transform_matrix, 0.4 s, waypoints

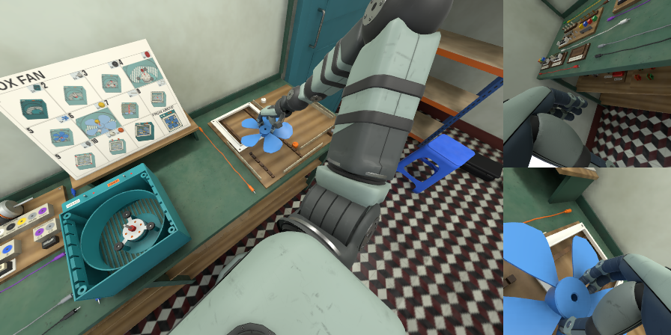R 439 -437 140, 0 2 -100, 100 6 1, 38, tips 12 12 104, 20 64 105, 5 60 105, -8 36 47. L 141 588 169, 0 0 -100, -63 -78 0, 81, tips 13 10 103, 18 -89 104, 3 -89 105, -11 -90 102. Base. Head -43 57. Camera 104 -47 638, 40 -37 -84, -68 -74 0
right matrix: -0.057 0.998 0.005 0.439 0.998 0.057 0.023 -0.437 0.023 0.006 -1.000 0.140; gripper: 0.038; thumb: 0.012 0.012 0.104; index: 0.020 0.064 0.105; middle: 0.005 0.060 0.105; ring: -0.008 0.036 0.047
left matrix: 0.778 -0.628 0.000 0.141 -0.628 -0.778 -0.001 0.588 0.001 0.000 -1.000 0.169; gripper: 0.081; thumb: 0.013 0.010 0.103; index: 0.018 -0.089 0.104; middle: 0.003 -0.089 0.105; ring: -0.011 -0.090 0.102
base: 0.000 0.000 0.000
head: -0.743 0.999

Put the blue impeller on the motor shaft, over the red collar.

right matrix: -0.367 0.930 -0.009 0.449 0.930 0.367 0.038 -0.289 0.039 0.006 -0.999 0.165; gripper: 0.023; thumb: 0.016 0.047 0.093; index: 0.018 0.045 0.100; middle: 0.004 0.043 0.098
left matrix: 0.778 -0.628 0.000 0.141 -0.628 -0.778 -0.002 0.589 0.001 0.002 -1.000 0.169
